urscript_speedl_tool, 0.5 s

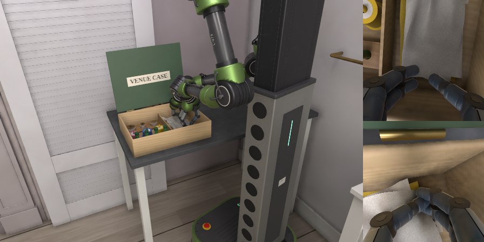R -32 687 1384, 10 87 49, 92 -27 28, 0, tips 0 0 141, 12 -2 144, -12 0 145. L 9 637 1184, -15 98 15, 90 7 42, 14, tips 0 16 145, 12 -15 146, -12 -15 146. Base. Camera 715, -2 46 89, 100 4 0

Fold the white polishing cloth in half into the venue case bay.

speedl(in_tool([0.007, -0.002, -0.031, 0.00, -0.02, -0.01]), a=5) # right
rq_move(215) # right
set_thumb([0.000, -0.084, 0.035]) # right
set_index([0.000, 0.085, 0.028]) # right
set_middle([0.000, 0.080, 0.026]) # right
speedl(in_tool([0.005, -0.004, 0.011, -0.05, -0.04, 0.00]), a=5) # left
rq_move(183) # left
set_thumb([0.000, 0.022, 0.000]) # left
set_index([0.000, -0.021, 0.000]) # left
set_middle([0.000, -0.022, 0.000]) # left
set_base([0.000, 0.000, 0.000])
